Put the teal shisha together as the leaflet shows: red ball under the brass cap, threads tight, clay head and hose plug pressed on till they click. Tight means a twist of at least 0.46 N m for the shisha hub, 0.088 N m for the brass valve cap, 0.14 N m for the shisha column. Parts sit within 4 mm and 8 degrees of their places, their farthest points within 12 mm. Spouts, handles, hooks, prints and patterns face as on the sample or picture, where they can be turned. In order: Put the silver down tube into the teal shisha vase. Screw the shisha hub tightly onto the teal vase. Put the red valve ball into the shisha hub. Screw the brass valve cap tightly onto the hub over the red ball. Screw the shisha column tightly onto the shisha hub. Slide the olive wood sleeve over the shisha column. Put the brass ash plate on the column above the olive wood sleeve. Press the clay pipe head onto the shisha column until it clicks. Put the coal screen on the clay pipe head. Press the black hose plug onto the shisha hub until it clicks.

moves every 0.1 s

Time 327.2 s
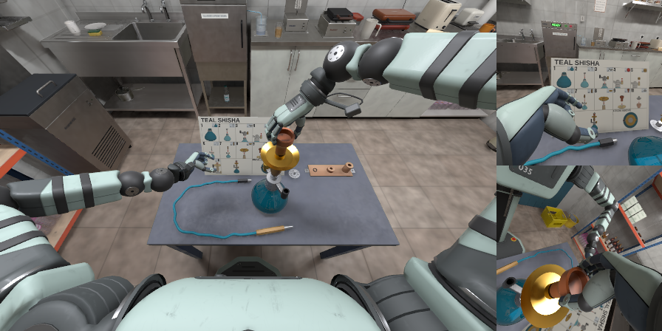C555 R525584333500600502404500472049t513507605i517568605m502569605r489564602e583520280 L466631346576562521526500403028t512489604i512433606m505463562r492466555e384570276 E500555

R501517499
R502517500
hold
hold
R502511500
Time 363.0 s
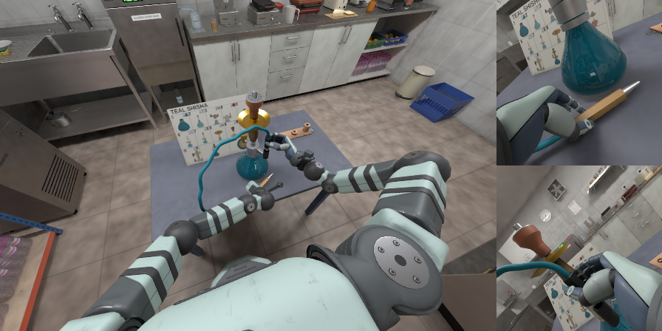C555 R520618363402487513513500599016t513523604i520552605m503551605r490552602e603584305 L511681344527591531575501434008t514477604i513450605m506462553r492464547e454623275 E481555

hold
hold
hold
hold
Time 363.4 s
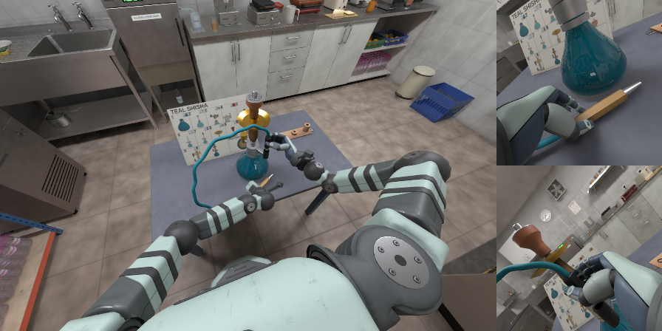C555 R520618363402488513513500599016t513523604i520552605m503551605r490552602e603584305 L511682344527591531575501434008t514477604i513450605m506462553r492464547e454623275 E481555

Rt505536482i497480491r500495498
hold
hold
hold
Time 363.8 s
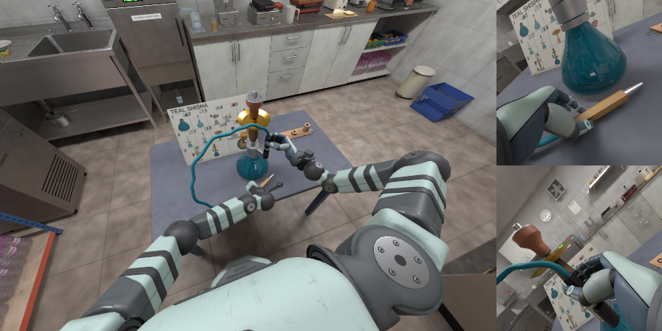C555 R520618363402488513513500599016t514523604i519552605m503551604r490551601e603584305 L511682344527591531575501434008t513476604i513450605m506462553r492464547e454623275 E481555

hold
hold
hold
hold
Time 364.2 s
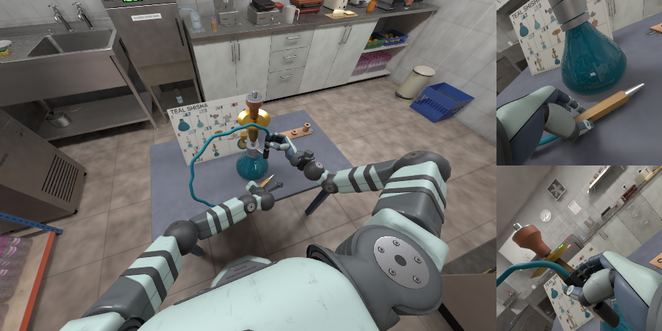C555 R520618363402488513513500599016t514523604i519552605m503551604r489551601e603583305 L511682344527591531575501434008t513476604i514450605m506462553r492464547e454623275 E481555

hold
hold
hold
hold
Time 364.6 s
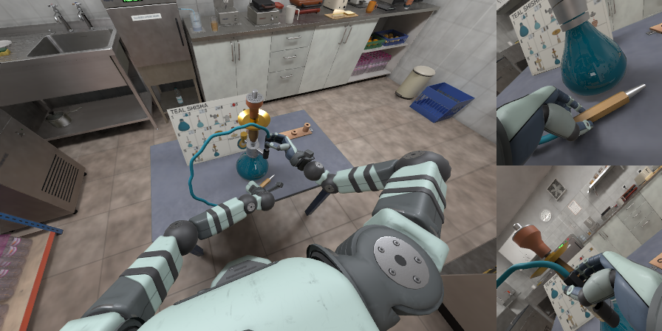C555 R520618363402488513513500599016t514523604i519552605m503551604r489551601e603583305 L511682344527591531575501434008t512476604i514450605m506462553r492464547e454623275 E481555

R499500499503500501500
R499500499506500501500
hold
hold
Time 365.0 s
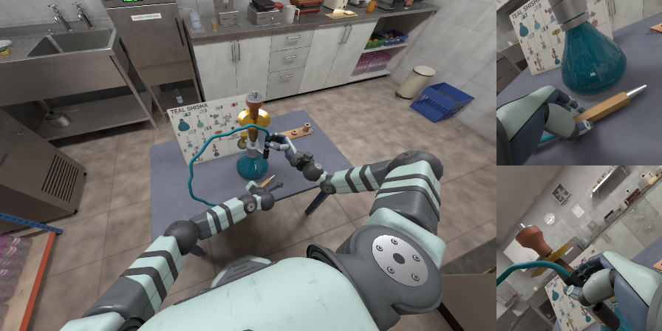C555 R520619363402486512513495599016t514523604i519552605m503551604r489551601e601585307 L511682344527591531575501434008t512476604i514450605m506462553r492464547e454623275 E481555

hold
hold
Rt503536482r501496499
hold
hold
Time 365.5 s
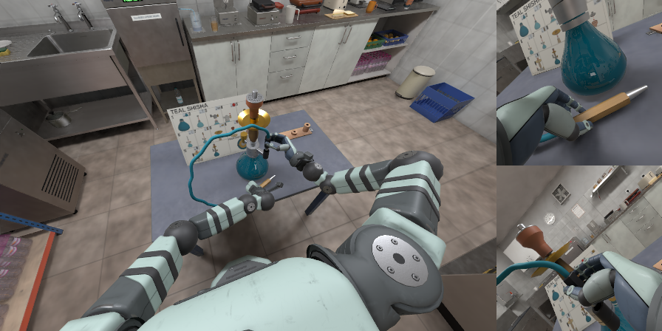C555 R520618363402486512513495599016t514523604i519552605m503551604r490552602e601585307 L511682344527591531575501434008t511476604i514450605m506462553r492464547e454623275 E481555

hold
hold
hold
R500503498 Lt508464481
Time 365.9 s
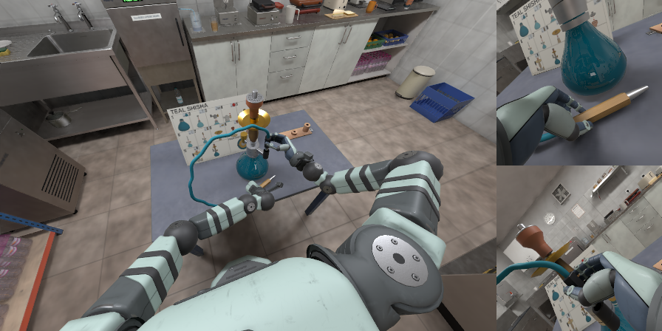C555 R520619363402486512513495599016t514523604i519552605m503551604r490552602e601585307 L511682344527591531575501434008t511476604i514450605m506462553r492464547e454623275 E481555

R500506498
R500507498499500501500
R499507499
R499504499
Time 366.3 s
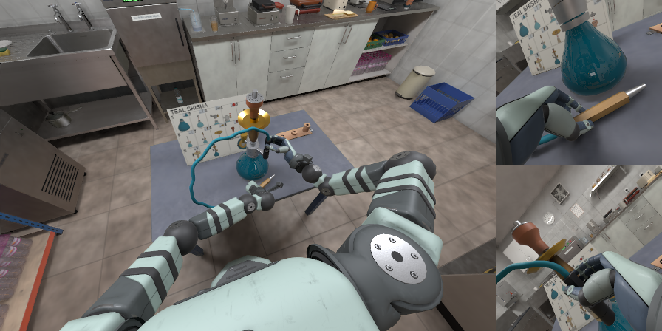C555 R520622363402485512513496599016t514523604i519552605m503551604r490551602e599587308 L511682344527591531575501434008t513476604i514450605m506462553r492464547e454623275 E481555

hold
Rt502536483i498479490
hold
hold
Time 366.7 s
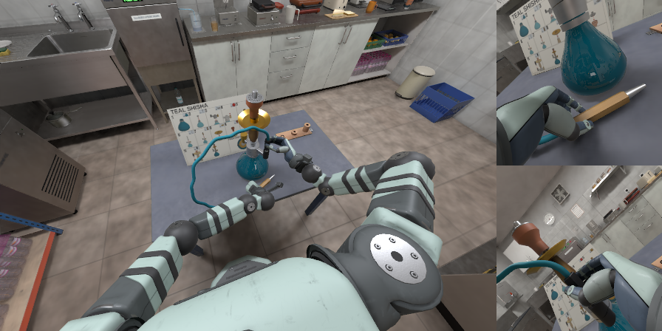C555 R520621363402485512513496599016t513523604i513552604m503551604r490551601e599587308 L511682344527591531575501434008t513476604i514450605m506462553r492464547e454623275 E481555

Ri503482493
hold
hold
Ri503480492m502488495
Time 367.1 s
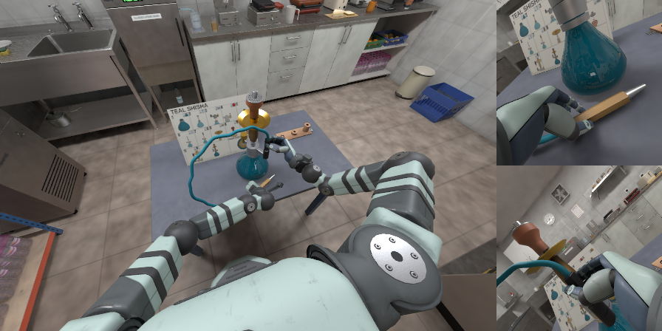C555 R520621363402485512513495599016t514524604i513553605m503552605r490551602e599587308 L511682344527591531575501434008t513476604i514450605m506462553r492464547e454623275 E481555

hold
Rt503537481i504478491m501487495r500495498
R500506498t503539478i504477489m500487494
R500510498
